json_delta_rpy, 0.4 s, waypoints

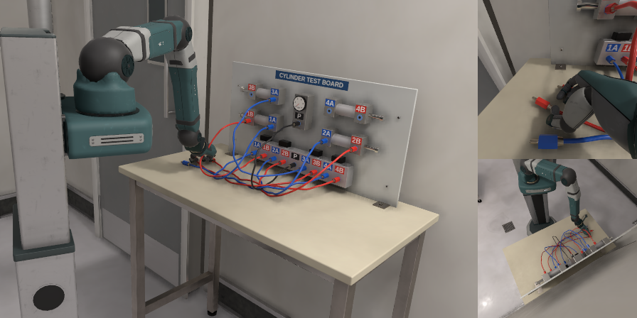R 476 489 853, -7 64 -76, 99 10 0, 9, tips 17 30 105, 18 64 108, 6 44 74. Base. Camera -115 -1030 1396, 43 85 -31, 90 -43 5

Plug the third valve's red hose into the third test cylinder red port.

{"arm": {"position": {"x": -3.4, "y": -0.2, "z": 5.7}, "grip": 0.10, "thumb": {"thumb_x": -1.4, "thumb_y": -0.3, "thumb_z": 0.4}, "index": {"index_x": 0.4, "index_y": -0.5, "index_z": 0.4}, "middle": {"middle_x": 0.0, "middle_y": 0.1, "middle_z": 0.0}}}
